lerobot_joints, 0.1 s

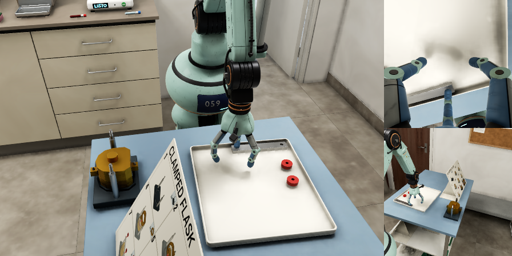R joints 5 27 118 -3 24 143, 432 -47 33, 7 -4 -100, -82 -57 -3, 92, tips 0 -54 146, 47 27 147, -46 27 147. Torso joints 287. Base. Camera 1155 -324 693, -79 17 -59, 21 98 -1
{"j1.pos": 5.0, "j2.pos": 27.4, "j3.pos": 117.5, "j4.pos": -2.8, "j5.pos": 24.0, "j6.pos": 143.2, "grip.pos": 65, "thumb_x.pos": 0.0, "thumb_y.pos": -54.5, "thumb_z.pos": 146.4, "index_x.pos": 46.7, "index_y.pos": 27.2, "index_z.pos": 146.6, "middle_x.pos": -46.3, "middle_y.pos": 26.9, "middle_z.pos": 146.5, "t1.pos": 287.1, "forward.pos": 0.0, "left.pos": 0.0, "turn_left.pos": 0.0}

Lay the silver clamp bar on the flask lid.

{"j1.pos": 5.1, "j2.pos": 27.6, "j3.pos": 117.5, "j4.pos": -2.9, "j5.pos": 23.8, "j6.pos": 143.5, "grip.pos": 65, "thumb_x.pos": 0.0, "thumb_y.pos": -53.9, "thumb_z.pos": 146.0, "index_x.pos": 46.7, "index_y.pos": 27.4, "index_z.pos": 146.5, "middle_x.pos": -47.2, "middle_y.pos": 27.2, "middle_z.pos": 146.6, "t1.pos": 287.1, "forward.pos": -0.1, "left.pos": 0.0, "turn_left.pos": 0.0}
